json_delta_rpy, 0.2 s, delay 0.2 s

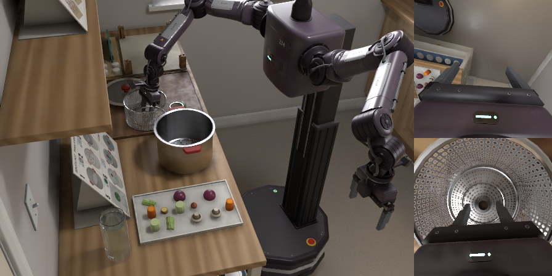R 578 -305 41, 23 4 -97, 19 -98 0, 60. L 227 695 319, 0 0 -100, 0 100 0, 110. Base. Camera 944 1296 1263, -29 -71 -64, -93 37 1

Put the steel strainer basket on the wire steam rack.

{"right": {"position": {"x": 0.6, "y": -0.2, "z": -1.5}, "rotation": {"roll": -0.2, "pitch": 0.2, "yaw": 0.1}, "grip": 0.18}}
